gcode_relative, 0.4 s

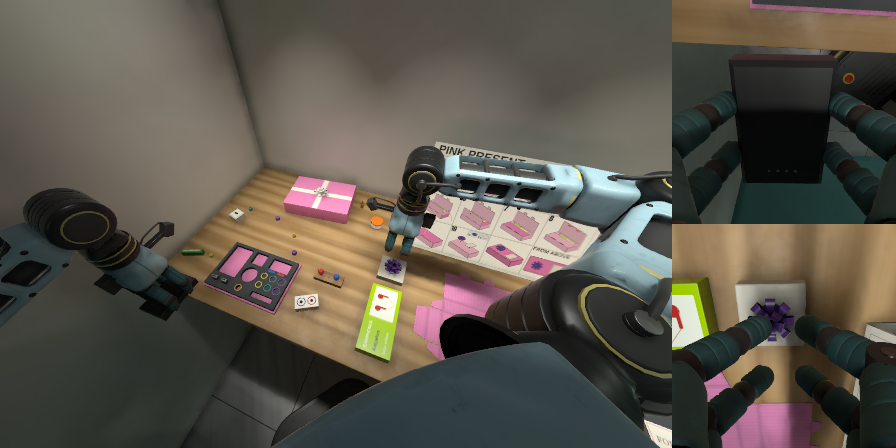R 338 -331 108, 0 1 -100, 64 -77 0, 13, tips 19 -15 131, 19 14 131, -19 15 131, -19 -15 131. L 460 170 127, -1 0 -100, -74 -68 1, 51, tips 19 33 130, 19 -34 131, -19 -35 131, -19 33 131. Base. Head -29 49. Camera 122 -38 565, 58 -32 -75, -48 -88 0

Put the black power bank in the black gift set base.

T1 G91 G1 X0.0 Y-0.4 Z-0.1 A0.0 B0.0 C0.0 S12.9
T2 G91 G1 X63.3 Y-81.4 Z-28.3 A0.3 B-0.2 C-0.9 S36.3
